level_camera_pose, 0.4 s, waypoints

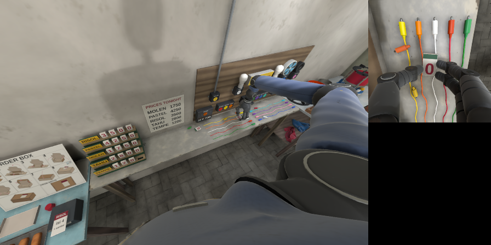R 514 828 791, 0 100 0, 30 0 -96, 28, tips 0 -26 176, 15 25 178, -15 24 178. Base. Head -21 49. Camera 884, 0 76 66, 100 0 0
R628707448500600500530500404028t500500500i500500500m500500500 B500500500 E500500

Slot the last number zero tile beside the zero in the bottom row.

R629707448500600500530500404013t500515495i500489497m500488496 B499591500
